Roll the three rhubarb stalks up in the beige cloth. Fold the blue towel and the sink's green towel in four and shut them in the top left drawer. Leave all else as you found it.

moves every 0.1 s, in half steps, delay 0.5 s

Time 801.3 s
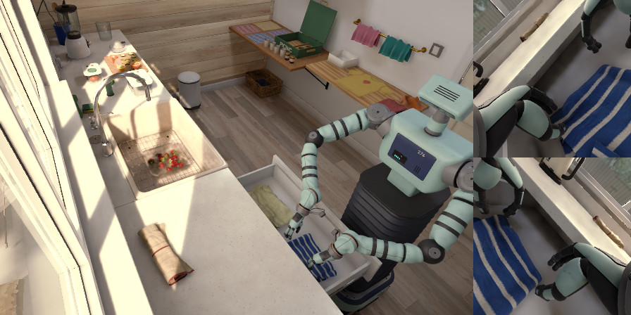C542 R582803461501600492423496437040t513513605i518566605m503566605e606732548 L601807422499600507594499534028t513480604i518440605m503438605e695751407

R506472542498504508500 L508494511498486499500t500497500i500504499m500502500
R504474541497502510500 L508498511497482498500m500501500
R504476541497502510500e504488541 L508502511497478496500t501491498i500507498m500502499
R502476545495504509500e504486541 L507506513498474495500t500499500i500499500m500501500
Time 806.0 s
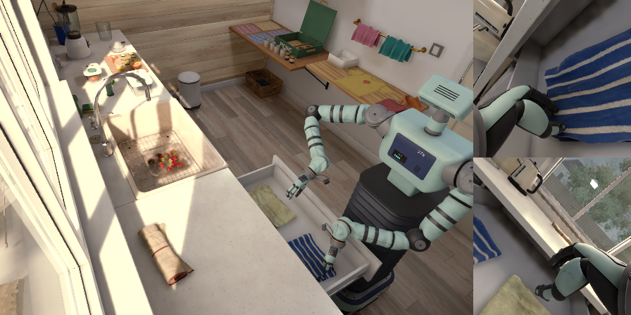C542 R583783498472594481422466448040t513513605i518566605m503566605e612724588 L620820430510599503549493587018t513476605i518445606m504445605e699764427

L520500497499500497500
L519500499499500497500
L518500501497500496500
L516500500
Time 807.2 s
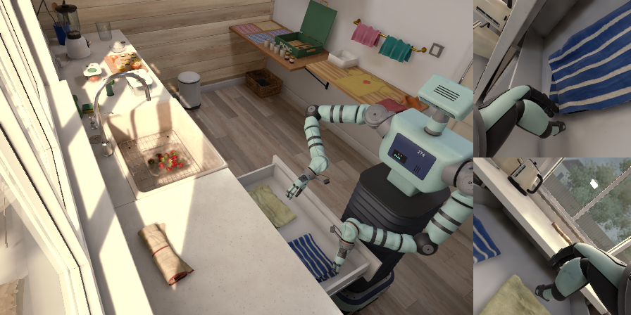C542 R583783498472594481422466448040t513513605i518566605m503566605e612724588 L630822428515599500549493587018t513476605i518445606m503445605e707768426

L502464497499506506500e506498485
L502468497497508505500t500502500i500498500m500498500e505496482
L499472497497510505500t500506500i500494500m500494500
L498476499499512506500
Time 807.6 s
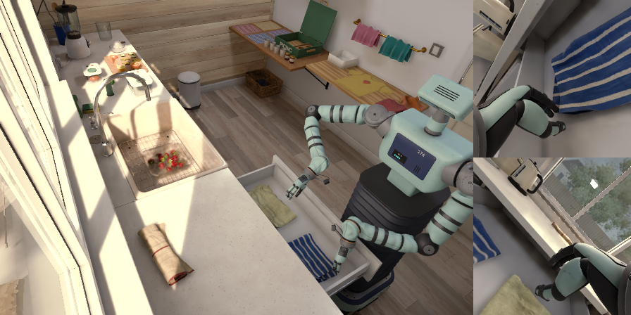C542 R583783498472594481422466448040t513513605i518566605m503566605e612724588 L630817428514599499551494586018t513476605i518445606m503445605e708768426

L498478499498516508500m500496500
L497478498497522510500
L494478499499524511500
L494480499499526511500
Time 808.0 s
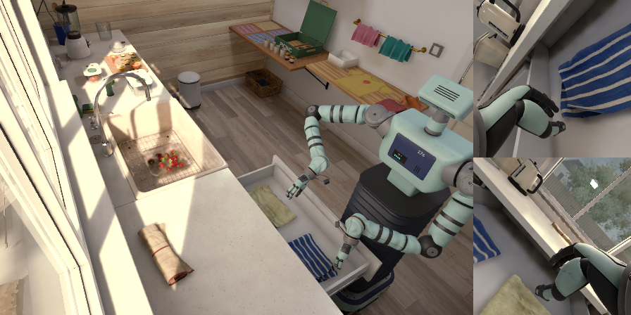C542 R583783498472594481422466448040t513513605i518566605m503566605e612724588 L630810427510599497556497583021t513478605i518444606m503443605e710768422

L492480498498528512500
L491482500497530514500e509472452
L491482500498532512500
L492482498498532512500
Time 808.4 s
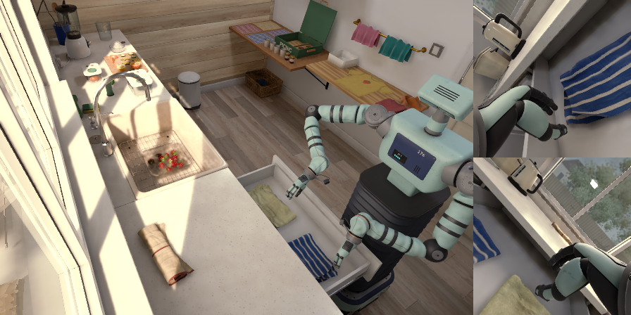C542 R583783498472594481422466448040t513513605i518566605m503566605e612724588 L628806427502600494568503573030t513482605i518440606m503439605e712766416

L492482498497532514500
L492484498498532512500
L491486500498530512500
L491486500498528512500
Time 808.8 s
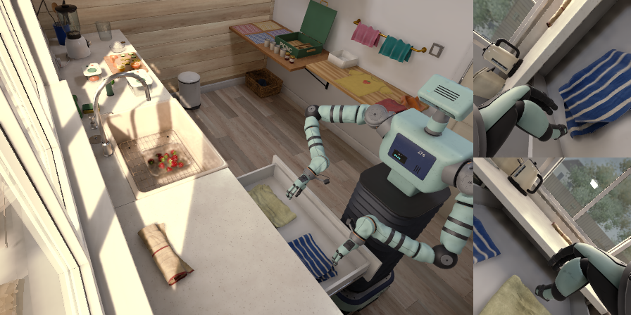C542 R583783498472594481422466448040t513513605i518566605m503566605e612724588 L625802427491599492582512555030t513482605i518440606m503439605e714760406

L492486498497526510500
L494486499497524510500e501470473
L497488498500522509500e502474476
L497490498501518507500e503482483
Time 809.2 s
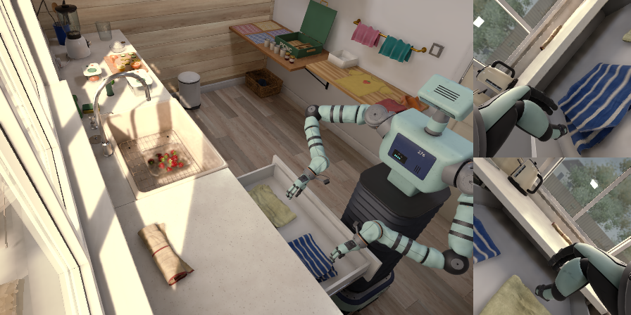C542 R583783497472594481422466448040t513513605i518566605m503566605e612724588 L623799427479598493592522534030t513482605i518440606m503439605e717755398

Le499492493
R502496501 L500496500499502502500
hold
hold
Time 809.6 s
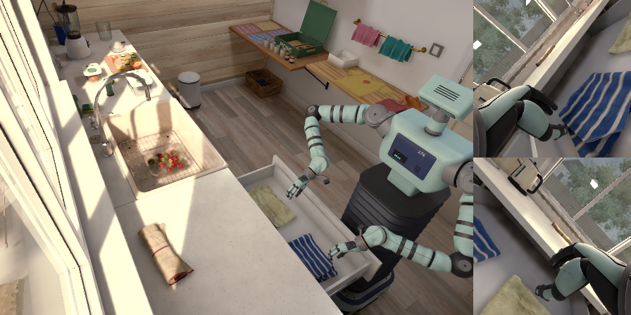C542 R583783498472594481422466448040t513513605i518566605m503566605e612724588 L620797426471596496594529516030t513482605i518440606m503439605e718749393

L498502503502490497500t500495500i500505500m500503500
L496506507503480495500m500505500
L492506509502476492500t500498499i500502499m500502500
L490508510502474492500t500493499i500505499m500502500
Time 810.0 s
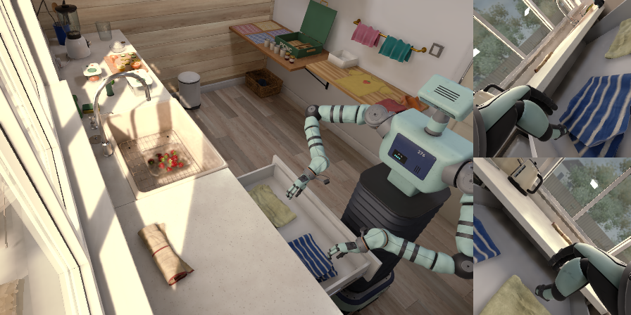C542 R583783498472594481422466448040t513513605i518566605m503566605e612724588 L620796426469595496594531511030t513482605i518440606m503439605e718748392

L490508510502470492500t500499500i500501500m500502500
L489510512501468489500m500502500
L489512512501468489500e466524548
L489512512503466490500
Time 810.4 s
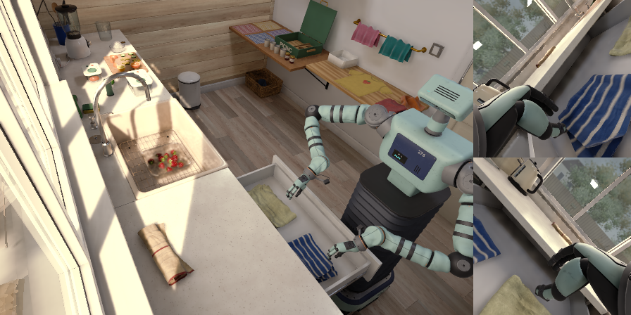C542 R583783498472594481422466448040t513513605i518566605m503566605e612724588 L619798427474596495593527523022t513478605i518444606m503443605e715752396

L490510510503466490500
L491512508503466490500
L491514508503466490500
L493514508502468492500
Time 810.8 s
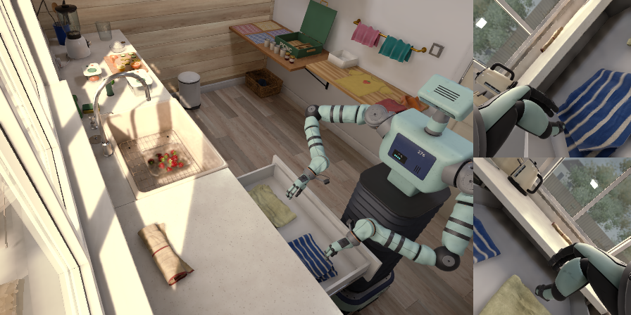C542 R583783498472594481422466448040t513513605i518566605m503566605e612724588 L616801430483598492587519545019t513476604i518445606m503444605e709758406

L495512504503468495500
L499514502503468495500e475502541
L502516501503470495500
L502516501505470496500
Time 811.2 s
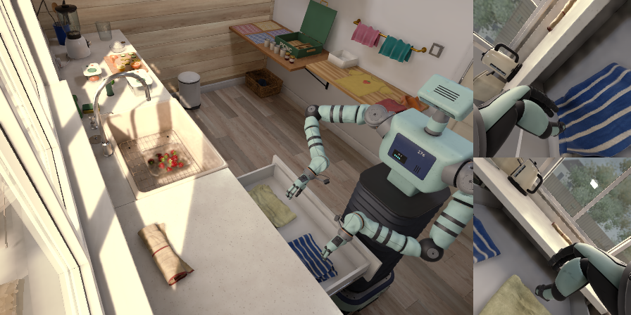C542 R583783498472594481422466448040t513513605i518566605m503566605e612724588 L614805432493599491573511567019t513477605i518445606m503444605e702763419

L503518499505468496500
L505520498504468497500
L507522499504470497500
L508520502504474497500e479488518
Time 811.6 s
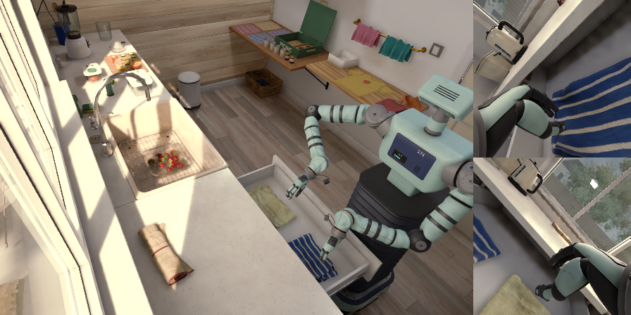C542 R583783498472594481422466448040t513513605i518566605m503566605e612724588 L613809433500600493555506583019t513477605i518445606m503444605e697764429

L509516500503480499500e481488505
L508512498501486498500e488492500
L511508497
L515506497
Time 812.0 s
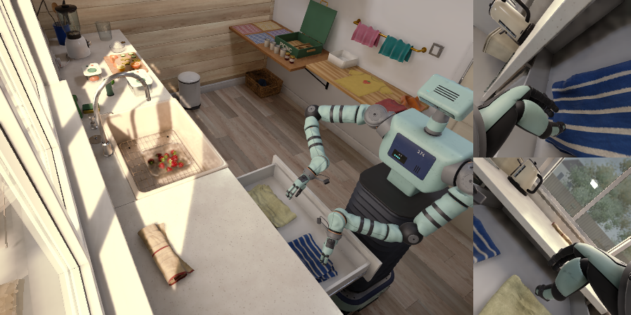C542 R583783498472594481422466448040t513513605i518566605m503566605e612724588 L614814433504600497533501594019t513477605i518445606m503444605e693764437

L520504497
L524502495
L519502495
L516504495502500501500
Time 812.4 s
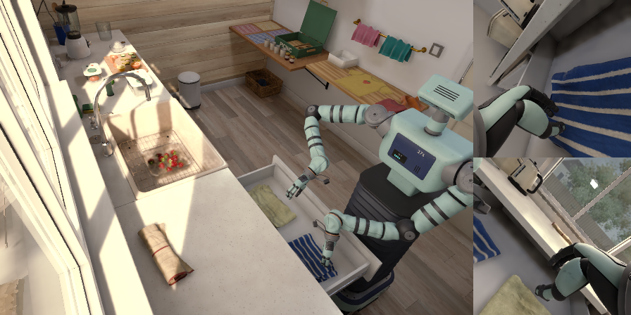C542 R583783498472594481422466448040t513513605i518566605m503566605e612724588 L615818433506600499523500597019t513477605i518445606m503444605e691762438

L514506496
L508510498
L507512499
L508510498
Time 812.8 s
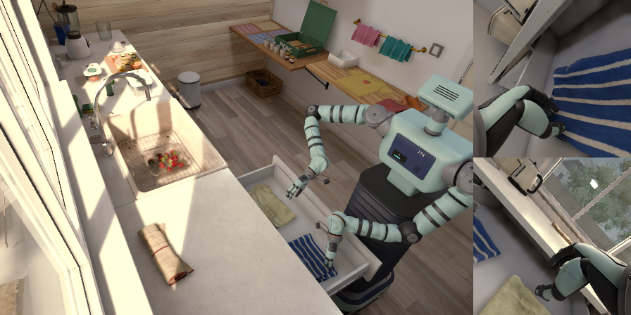C542 R583783498472594481422466448040t513513605i518566605m503566605e612724589 L619819432505600499523500597019t513477605i518445606m503444605e695765437

L506510497
L504508497
L503504499
Li500499500
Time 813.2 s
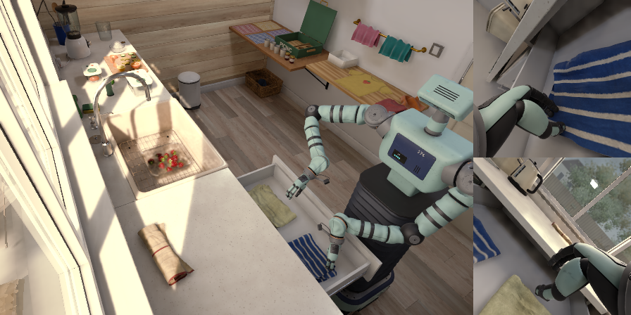C542 R583783498472594481422466448040t513513605i518566605m503566605e612724588 L621821432505600499523499597019t513477605i518445606m503444605e696766436

hold
hold
R509496517498500503500t500505500i500494500m500495500
R515494534496498507500i500490500
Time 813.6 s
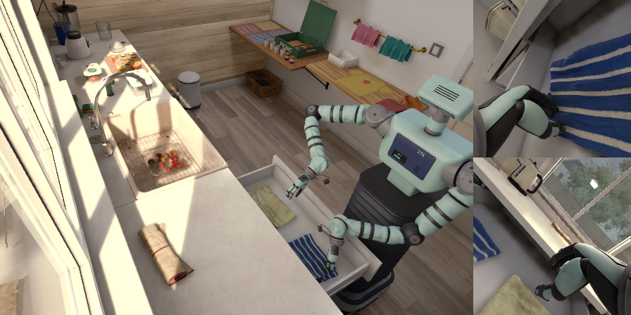C542 R583783498472594481422466448040t513513605i518566605m503566605e612724588 L621823431505600499523500597019t513477605i518445605m503445605e697766436

R518492545495498509500t500505500i500495500m500495500e521484540
R521492549494500510500t500505500i500495500m500495500e524482543
R522492551491500511500t500504500i500497500m500495500 Lt500501500i501499500
R525492553491498511500t500504500
R527492554493498512500t500503499i500497499m500499499
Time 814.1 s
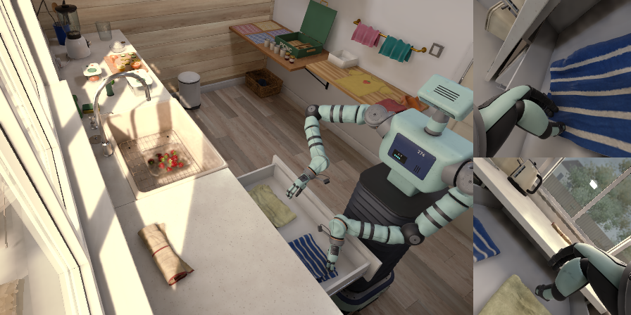C542 R584783500470593480423464448036t513515605i518563605m503564605e615723592 L621823431505600499523499597019t512477604i518445605m503445605e697766436

R526494556493500512500t500509498i500493498m500497499 Li500498500
R527496554493500512500t500502500i500498500m500499500
R530496549491500511500t500507499i500496500m500497500
R533502548490500513500t500500501i500499501m500497501e528488527
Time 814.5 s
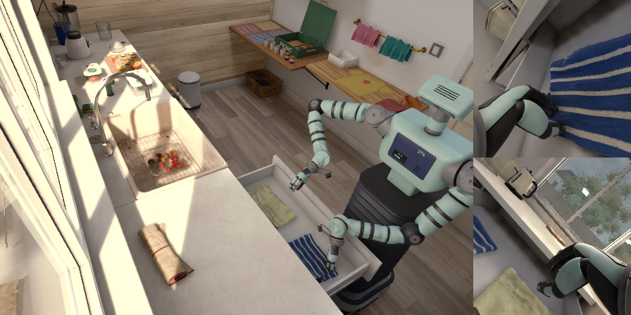C542 R588782512463589475426455449024t513520605i518557605m503557605e621719603 L621823431505600499523499597019t513477604i518445605m503445605e697766436

R537508548489500515500t500502501i500497501m500496501e528496523
R540514550488500516500t500502501i500496501m500496501e530508519 Li500499501
R542522551490500517500t500504500i500495500m500495500
R542528547490500517500t500505500i500493500m500494500
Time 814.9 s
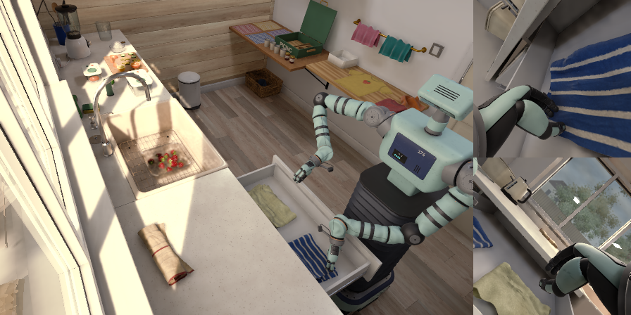C542 R594781524455584469431446452015t513526604i518552605m503555605e629715611 L621823431505600499523499597020t513477604i518444605m503445605e696766436

R541530541489500515500t500505500i500493500m500494500
R533532530491500511500t500505500m500494499
R525532521494500510500t500505500m500495499
R517534510t500503499i500497499m500498499
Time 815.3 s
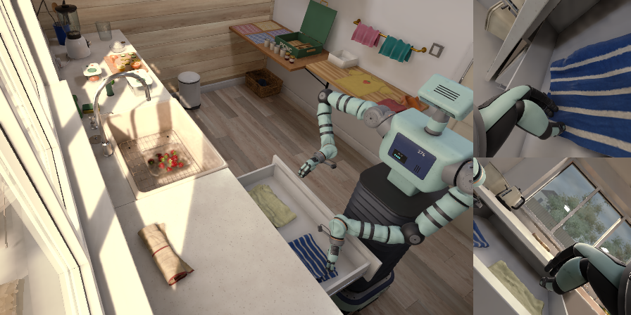C542 R602783535446576463438435457009t513528605i518549606m503551606e636716616 L621823431505600499523499597020t513477604i518444605m503445605e696766436

R513538501499500502500t501511496i499492497m500496498 Li499499500
R510544494499500502500t501512495 Lt500502501
R511546492t500504499i500497499m500499500
R510548494500500500500i500497499e506544481
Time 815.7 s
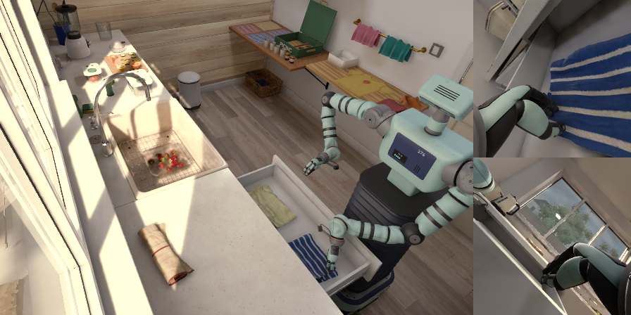C542 R609790543439567457445426462000t513533605i518543605m503544605e642724618 L621823431505600499523500597020t513477604i518444605m503445605e696766436

R507550495
R498554495 Li501499500
R492556493
R491552492
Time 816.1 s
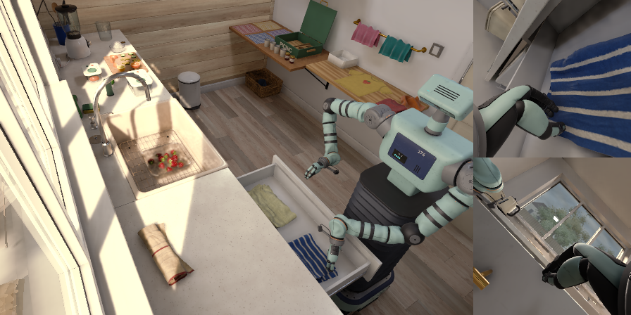C542 R612800544437564456448423463000t512536604i518542605m503541604e645733616 L621823431505600499523500597020t513477604i517444605m503445605e696766436

R491546492t501503499 Li500499501
R496526495
Lt500502500
hold
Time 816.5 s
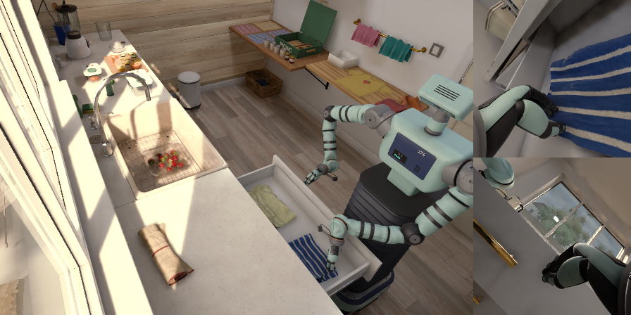C542 R612812543437564456448423463000t512535604i518542606m503542605e647743611 L621823431505600499523499597020t513477605i517444605m503445605e696766436

R500496500
hold
hold
hold
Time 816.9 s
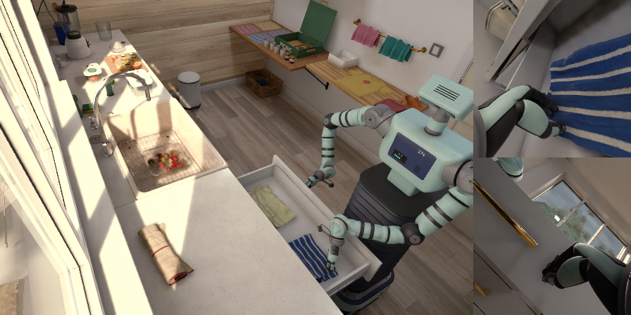C542 R610821541437564456448423463000t512535604i518542606m503542605e648748607 L621823431505600499523499597020t513477605i518445606m503445605e696766436

R499496497
hold
Li501498500
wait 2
L503492499t500501500
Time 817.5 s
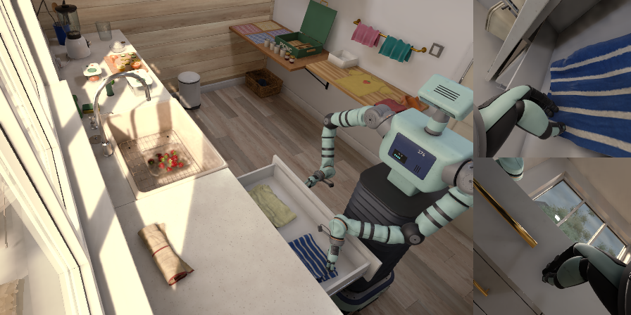C542 R610821541437564456447424463000t512535604i518542605m503542605e647748607 L621823431505600499523500597020t513477604i518445606m503445605e696766436

L503482499
Ri500497499 L503476499i500499500
L503472499t500499500i499501500
L503470499
Ri499497499 L503470499t500502500i499498500m500496500
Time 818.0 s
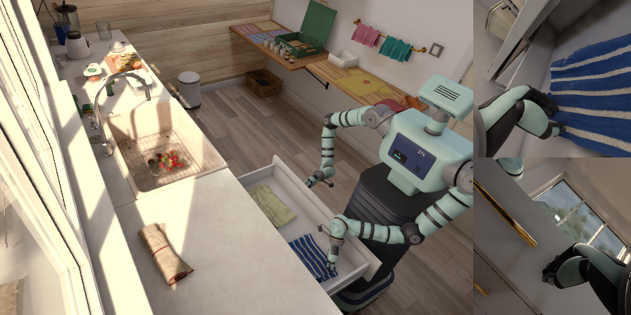C542 R610821541437564456447424463000t512535604i518542605m503542605e647748607 L622823431505600499523499597021t513478604i518444605m503445605e697766436

R503498499 L503472499499502502500t500505500i500496500m500495500e501500494
L502474497497506501500
L503474495496510503500t500503500
L503474495498514503500
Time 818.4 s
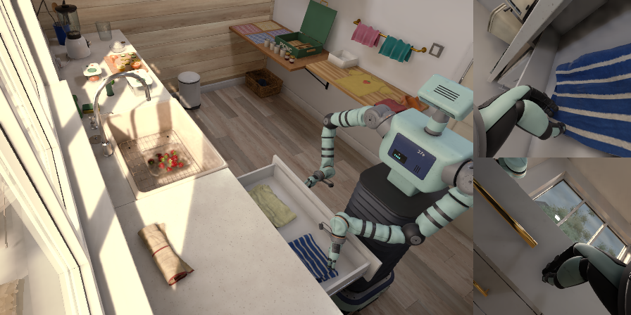C542 R610820541437564456447424463000t512535604i519542606m503542605e647748607 L622817431505600499523499597021t513477604i518444606m503445605e698766436

L503472495497520505500
L502472492494524506500
L503474490494528506500
L503474490494530506500
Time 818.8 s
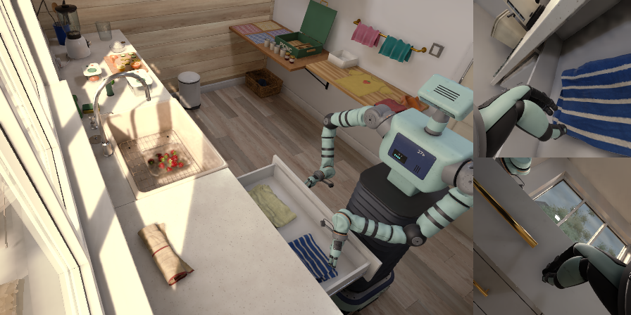C542 R610821541437565456447424463000t512535604i518542606m503542605e647748607 L622812431504600498527501596029t513482605i518440606m503440605e699767434

L503474490493530508500e520488445
L504474489493532508500
L504476489493534508500
L504478489495532509500
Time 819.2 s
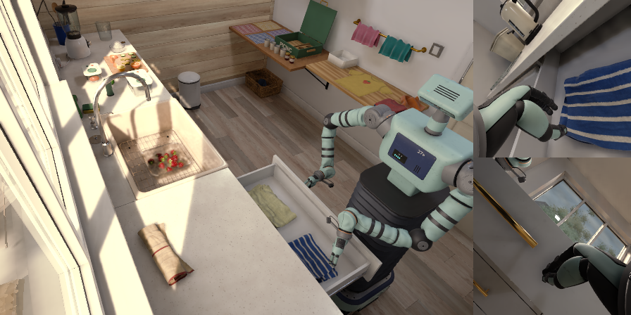C542 R610821541437564456447424463000t512535604i518542606m503542605e647748607 L622806429499600494544506590029t513482604i518440606m503440605e703767428

L504478489496530507500
L504478489494530506500
L503478490494528506500
L503480490496526507500
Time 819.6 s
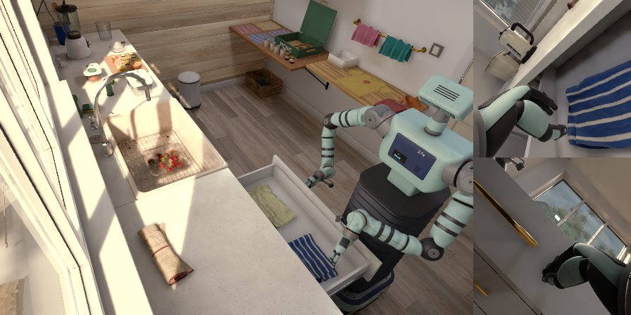C542 R610821541437565456447424463000t512535604i518542606m503542605e647748607 L622801427491599490564514575029t513482604i518440606m503440605e708764415

L502484492497522505500e510472462
L501486494497518505500e506474469
L502490497
hold
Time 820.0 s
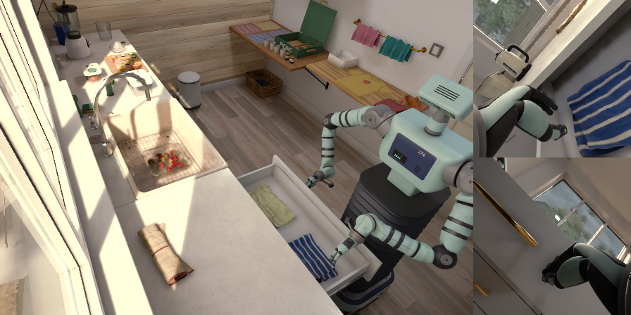C542 R610821541437564456447424463000t512535604i518542606m503542605e647748607 L622796424483598488579520558029t513482604i518440606m503440605e712759405

hold
hold
L499474493499500502500t500505500i500495500m500495500
L494450485t500510500i500490500m500490500
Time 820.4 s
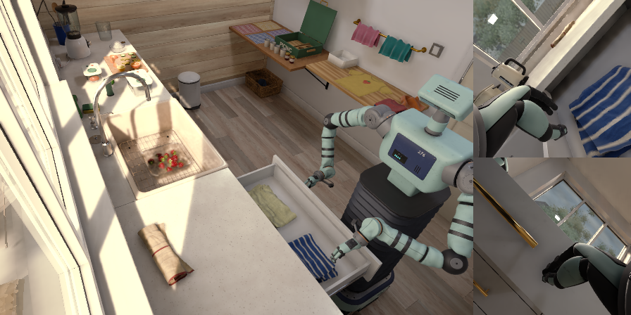C542 R610821541437565456447424463000t512535604i518542606m503542605e647748607 L621794423479597488585524547029t513482604i518440606m503440605e714754399

L490436481498500503500
L488430477497500505500e488474480
Ri500498499 L488430477497500505500e487470479
L485430478m500499500
L483432477498500503500t500506500i500494500m500494500
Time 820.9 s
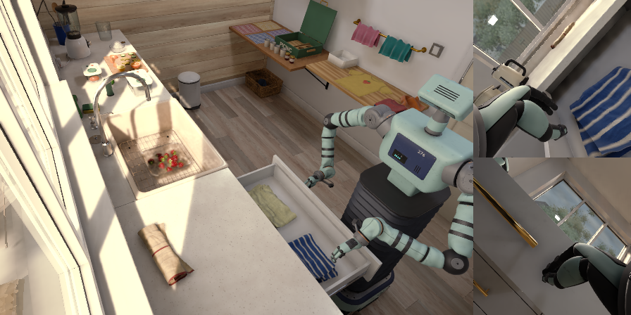C542 R610821541437565456447424463000t512535604i518542606m503542605e647748607 L621790422478597488585525547033t513484605i518438606m503437605e714753397

L482434474498500503500t500510500i500489500m500490500
L481432473498500503500
L479434472498500503500m500494500e482464483
L479438472498500503500t500503500e482462483
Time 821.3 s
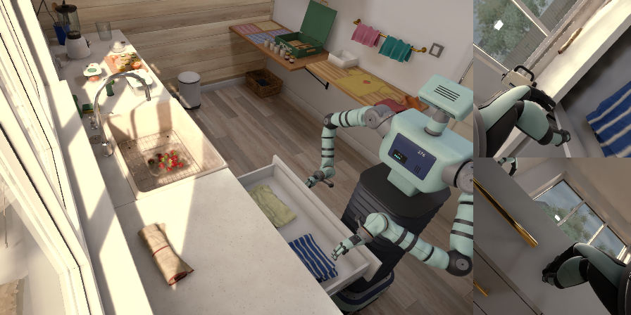C542 R610821541437565456447424463000t512535604i518542606m503542605e647748607 L618776417475596486584528546049t512491605i518430606m503430605e711747393

L481440473498500503500
L483448477498500503500
Ri499497499 L486458480
L493474492499500502500
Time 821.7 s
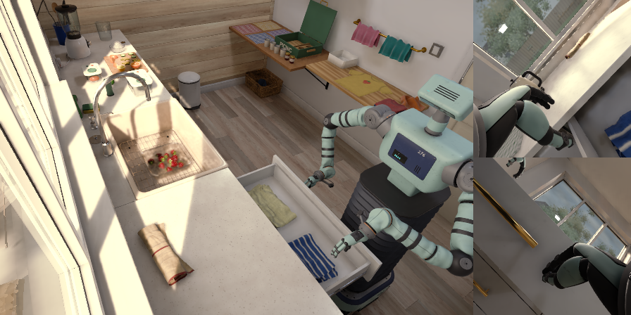C542 R610821541437565456447424463000t512535604i518543605m503542605e647748607 L613761411473595485583531546067t512500605i518420606m503421605e707740390

L499490497
Ri500497499
hold
hold
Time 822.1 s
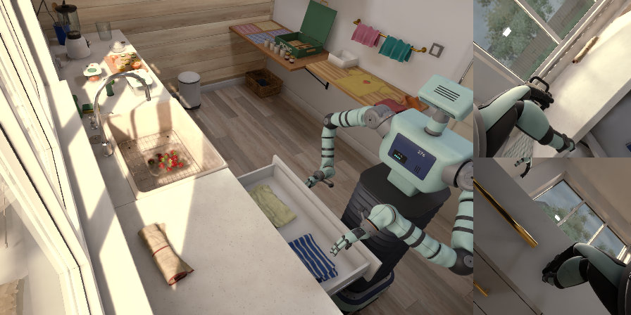C542 R610821541437565456447424463000t512535604i518543605m503542605e647748607 L608750406471594484583533545070t512502605i518419606m503419605e704734388

L503502499e500514504
R502494501 L503508499e499532511
Re495504509 L503516499e498546515
R501496498e494508510 L502520501e497552514
Re491510511 L503528499e495558513
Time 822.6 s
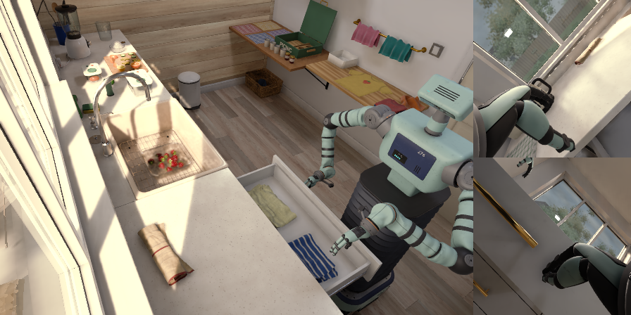C542 R610821541437565456447424463000t512535604i518543606m503542605e647748607 L607748405470594484582534545070t512502605i518419606m503419605e703733388

R501494498499500502500e490510513 L502532501e494564515
Re488510514 L502534501e492566514
Re486510513 L503534499e491568516
Re486510513 L503536499e491570516
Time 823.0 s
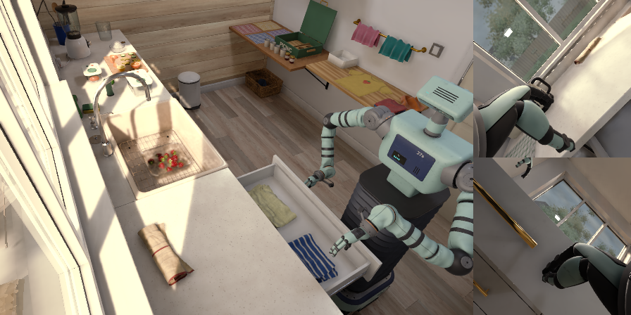C542 R610820541438565456447424463000t512535604i518543606m503542605e646749609 L607751405470594484583534545070t512502605i518419606m503419605e703742391

R502496501e487510511 L503536499e490568517
Re488510509 L503532499e487566518
Re489510508 L502528501e489562519
R503498499e490508506 L503526499e488558521
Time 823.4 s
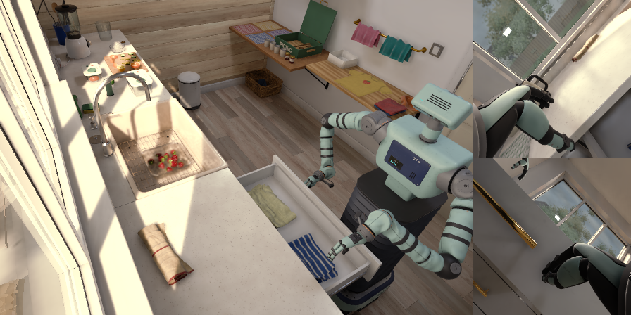C542 R610820541437565456447424463000t512535604i518543606m503542605e644751612 L607759405470594484583534545070t512502605i518419606m503419605e702757394

Re491508504 L504522500e490552522
Re492506502 L503516502e492544523
L503508499e491534525
Le492524526
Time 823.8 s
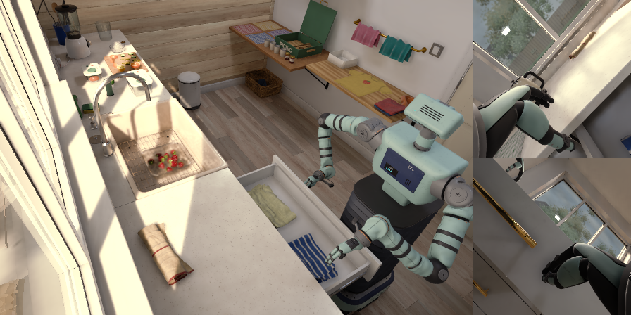C542 R610820541437565456447424463000t512535604i518543606m503542605e641753614 L607768405471594484583534545070t512502605i518419606m503419605e700772398

Ri499497499
hold
hold
L503498499
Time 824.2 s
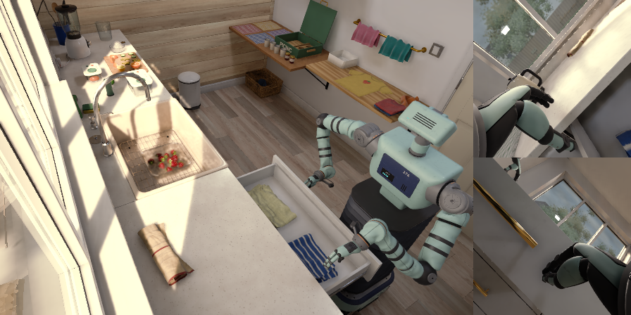C542 R610820541437564456447424463000t512535604i518543605m503542605e639754615 L607773405470594484583534545070t512502605i518419606m503419605e697782403

hold
R497500496
R494500494
R492500493
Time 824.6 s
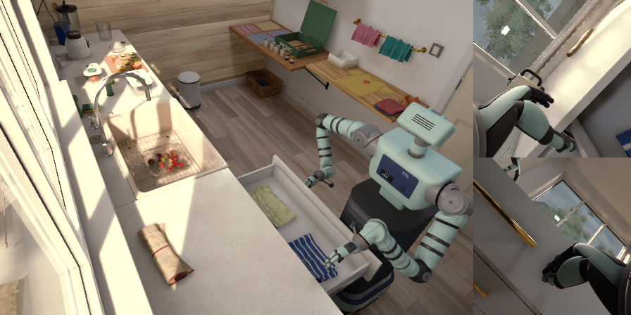C542 R610820541437564456448423463000t512535604i518543606m503542605e639754615 L607773405470594484582534545070t512502605i518419606m503419605e697783405

R489500491
R487498490
R487498490
R485500489
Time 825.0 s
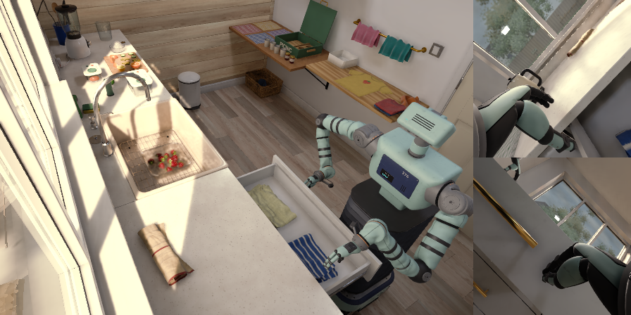C542 R609821541437564456448423463000t512535604i518543606m503542605e639754615 L607773405470594484582534545070t512502605i518419606m503419605e697783405

R482498487
R477498484
R471500482
R468500480i500498499
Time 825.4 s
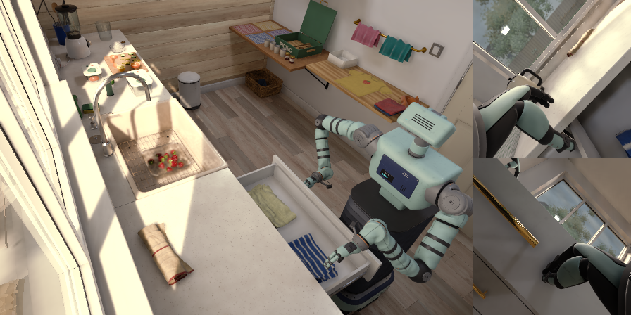C542 R606821539437564456448423463000t512535604i518543606m503542605e638755614 L607773405470594484582534545070t512502605i518419606m503419605e697783405

R466500479501500498500
R466500479
R465498480
R463498479
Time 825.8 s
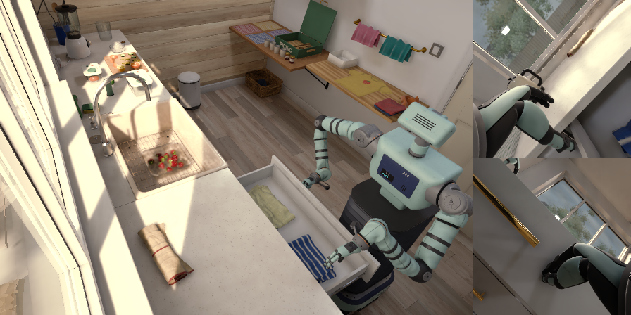C542 R602821536437564456448423463000t512534605i518542605m503539603e636756613 L608773405470594484582534545070t512502605i518419606m503419605e697783405

R460498477e479506481
R458498476e475506479
R456498475500500500500
R456498475
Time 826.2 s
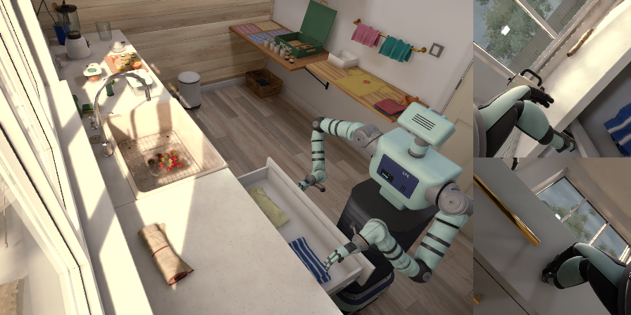C542 R595821532437564456447424463000t513534605i518542605m503539603e633757610 L607773405470594484582534545070t512502605i518419606m503419605e697783405

R456498475
R455498474
R455498474
R455498474
